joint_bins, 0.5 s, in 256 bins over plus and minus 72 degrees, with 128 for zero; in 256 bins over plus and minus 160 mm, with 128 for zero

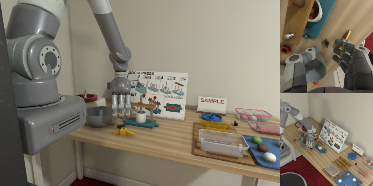R joints -7 23 -16 128 4 34 125, 469 -57 87, 0 0 -100, -89 -45 0, 45, tips 0 -35 176, 30 33 178, 0 33 178, -30 33 178. Torso joints 780. Base. Camera -242 -390 355, 93 31 -21, 32 -95 1

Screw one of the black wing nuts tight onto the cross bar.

132 134 131 125 131 130 124 58 128 132 128 128 124 128 128 124 128 128 124 128 128 128 128 128
